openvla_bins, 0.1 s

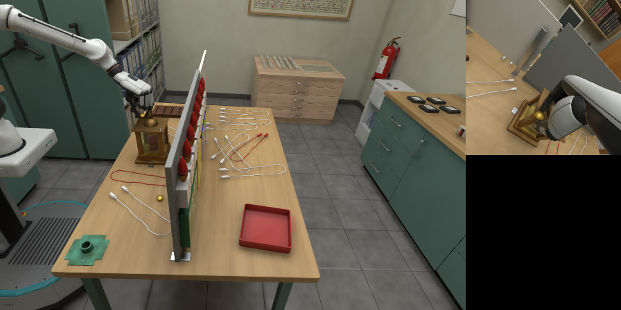R -406 -185 1206, -5 87 49, 100 4 4, 9, tips 20 44 177, 23 86 178, 10 63 99, -14 59 89, -30 58 80. Base. Camera 753, 6 -82 -57

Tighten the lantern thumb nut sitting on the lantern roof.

128 128 128 128 128 128 21 128 124 129 127 133 129 128 128 128 128 128 128 128 128 128 128 128 128
